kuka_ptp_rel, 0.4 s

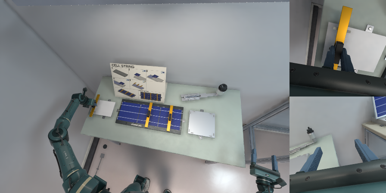R joints 0 59 -7 89 -31 2 -88, 571 -477 159, 99 8 -13, 8 -100 -4, 82. L joints 84 68 -115 45 114 -56 -14, 466 660 65, 20 5 -98, 24 -97 0, 15. Torso joints 483. Base. Camera 285 -49 1070, 35 31 -88, 43 -89 -14

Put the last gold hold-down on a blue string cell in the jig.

R: PTP_REL {A1 -0.03, A2 0.01, A3 0.00, A4 0.06, A5 -0.02, A6 -0.05, A7 0.01}
L: PTP_REL {A1 8.87, A2 1.77, A3 -5.62, A4 18.20, A5 -10.43, A6 1.55, A7 18.67}
L: GRIP(0.2)
